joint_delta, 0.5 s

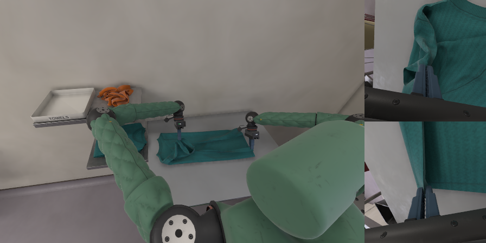R joints 88 51 -112 99 -72 89 -47, 660 -323 51, -53 0 -85, 85 2 -53, 4. L joints 94 36 -113 91 119 -90 -37, 730 176 122, -55 0 -84, 84 7 -55, 2. Torso joints 736. Base. Camera -29 252 966, 73 -9 -67, -11 -99 2

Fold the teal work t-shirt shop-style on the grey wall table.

R485480501459525522472497 L460460499405509476469498 B500500500
